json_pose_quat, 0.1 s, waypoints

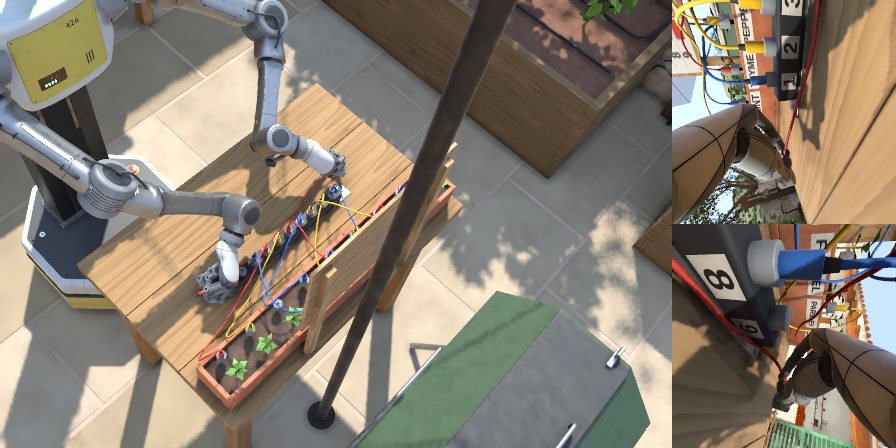R 658 -74 39, -27 -77 -57, 94 -34 0, 0, tips 18 41 121, 19 65 124, 7 49 67, -11 47 60. L 620 475 39, 2 82 -58, -100 3 0, 0, tips 18 -40 122, 19 -64 123, 7 -49 68, -11 -47 60. Base. Camera 1230 -450 1708, -25 41 -88, 72 69 11
{"right": {"position": [0.658, -0.074, 0.039], "rotation": [0.267, 0.725, 0.511, -0.377], "gripper": 0.000, "thumb": [0.018, 0.041, 0.121], "index": [0.019, 0.065, 0.124], "middle": [0.007, 0.049, 0.067], "ring": [-0.011, 0.047, 0.060]}, "left": {"position": [0.620, 0.475, 0.039], "rotation": [0.329, -0.618, 0.638, 0.321], "gripper": 0.000, "thumb": [0.018, -0.040, 0.122], "index": [0.019, -0.064, 0.123], "middle": [0.007, -0.049, 0.068], "ring": [-0.011, -0.047, 0.060]}, "base": [0.000, 0.000, 0.000]}

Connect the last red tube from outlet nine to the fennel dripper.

{"right": {"position": [0.656, -0.074, 0.053], "rotation": [0.247, 0.742, 0.517, -0.348], "thumb": [0.018, 0.051, 0.117], "index": [0.021, 0.051, 0.117]}, "left": {"position": [0.620, 0.472, 0.052], "rotation": [0.308, -0.641, 0.638, 0.295], "thumb": [0.020, -0.053, 0.116], "index": [0.020, -0.054, 0.119], "middle": [0.007, -0.049, 0.067]}, "base": [0.000, -0.001, 0.000]}
